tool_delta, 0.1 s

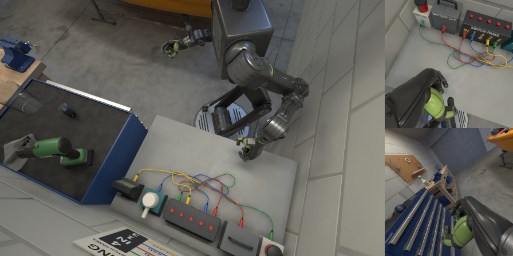R -220 811 803, -61 29 -74, -77 2 64, 15, tips 17 25 107, 17 68 107, 6 44 74, -10 40 66, -21 39 59. L 145 796 228, -56 73 39, -22 -58 78, 15, tips 17 -26 106, 17 -68 108, 6 -44 74, -10 -40 66, -21 -39 59. Base. Camera 954, -7 92 38, 100 7 0

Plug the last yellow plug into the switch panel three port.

R500500500500500500501t500500500i500500500m500500500r500500500l500500500 L493507499498499502500t500501500i500500500m500500500r500500501l500500500 B500500500
